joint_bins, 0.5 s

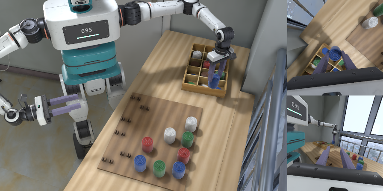R joints 66 69 -90 103 -1 58 -114, 398 -114 1040, -3 100 0, 100 3 0, 44. L joints 102 92 -101 88 -90 91 9, 360 590 948, 1 0 -100, 22 -98 1, 52. Torso joints 378. Base. Camera 1249 -84 1935, -65 21 -73, 31 95 0

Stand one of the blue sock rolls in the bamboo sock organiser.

128 128 128 128 128 128 128 88 138 142 109 99 125 119 83 99 127 128 128 128
